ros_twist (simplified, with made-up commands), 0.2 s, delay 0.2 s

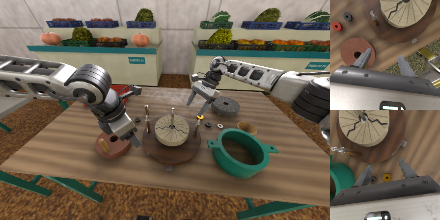R 540 -112 93, -21 36 -91, 84 54 2, 74. L 340 132 130, 15 -14 -98, -74 -67 -2, 74. Base. Head 3 41. Camera 124 5 439, 75 5 -66, 6 -100 0

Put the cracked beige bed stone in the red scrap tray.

right_twist: {linear: {x: -0.029, y: 0.083, z: 0.053}, angular: {x: 0.00, y: -0.04, z: 0.65}}
right_gripper: {position: 0.074}
left_twist: {linear: {x: 0.016, y: -0.122, z: -0.003}, angular: {x: -0.12, y: -0.20, z: 0.48}}
left_gripper: {position: 0.074}
cmd_vel: {linear: {x: 0.000, y: 0.000}, angular: {z: 0.00}}
head: {pan: 0.00, tilt: 0.00}
